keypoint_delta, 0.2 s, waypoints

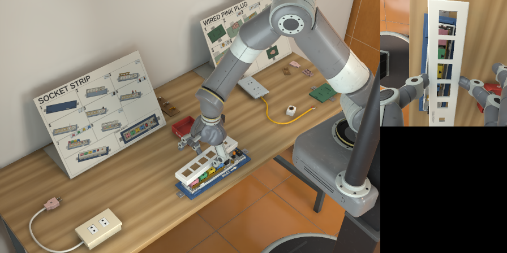R 53 1234 1171, -3 100 4, -71 -5 70, 49, tips 0 -36 175, 30 95 176, 0 36 178, -30 94 176. Base. Camera 1318, 0 68 73, 100 0 0

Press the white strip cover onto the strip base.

R520512504488499507516501493t500528490i500500500m500456482r500500500 B500500500
